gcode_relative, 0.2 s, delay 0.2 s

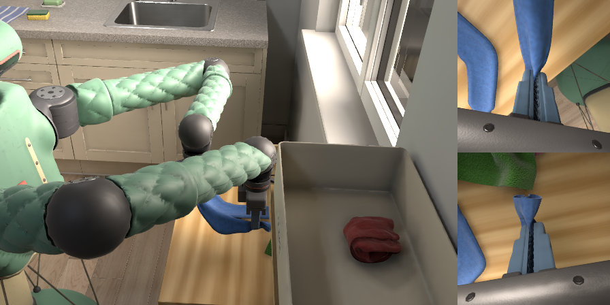R 718 133 109, 3 0 -100, 25 -97 1, 3. L 540 184 109, 0 0 -100, -69 -72 0, 3. Camera 897 -750 933, -23 79 -56, 96 29 3

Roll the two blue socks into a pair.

T1 G91 G1 X-8.1 Y31.6 Z-4.5 A0.0 B0.0 C0.0 S0.2
T2 G91 G1 X-8.2 Y31.4 Z-4.1 A0.1 B0.1 C0.0 S0.0
